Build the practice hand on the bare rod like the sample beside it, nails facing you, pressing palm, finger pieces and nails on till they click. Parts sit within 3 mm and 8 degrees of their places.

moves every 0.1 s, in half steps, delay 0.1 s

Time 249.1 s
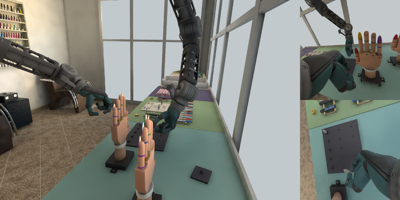C516 R506586426417544465525585546001t517534607i519557608m506544565r490542558e553477484 L458569418528590467408515463007t518470606i518439608m506457574r490460566e373484370

R418498501500476537500 L541518528486494491500t500499500i500499500m501500500
R427498501499478535500e464522495 L539518531486496491500t500499500m501500500
R443496500498484529500e480518490 L539516529486496491500i500499500m500500501
R457496499499488523500e482514492 L536516527488496490500
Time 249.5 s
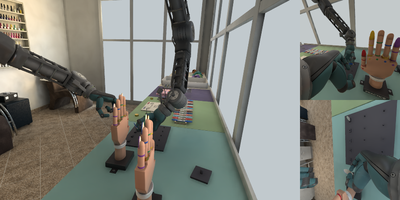C516 R488585426416519450491588547001t518534607i519557608m506544565r490542558e544482484 L467573424536584459411517458007t518469606i518438608m507457574r490460566e383489377

R475498499500492512500 L535516523490496492500m499500500
R492500500 L531514522491496494500
L526512519491496494500
L522510516493496495500
